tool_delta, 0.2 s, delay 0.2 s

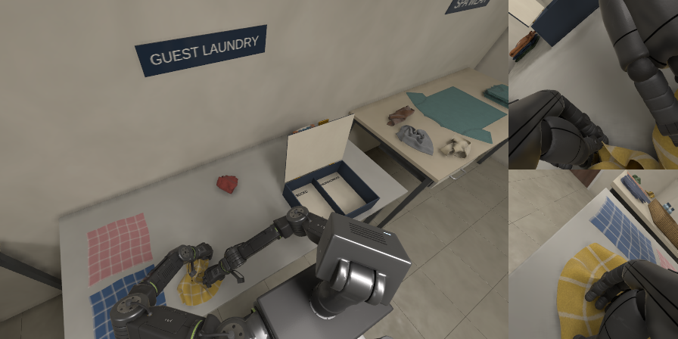R -118 1093 263, -3 100 2, -91 -2 -41, 38, tips 11 14 103, 19 64 107, 3 65 106, -11 65 102, -24 66 92. L -163 1103 368, 4 100 -1, -76 2 -65, 0, tips 12 -43 102, 19 -44 106, 3 -41 105, -11 -38 102, -23 -40 92. Base. Camera 1116, 4 77 64, 100 -5 0

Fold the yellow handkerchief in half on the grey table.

R501497508499502500499t501501501i499500499m501500499r500499500l500500501 L500500500500500500501t508465472i495529482m502512492r500500500l500500500 B500500500
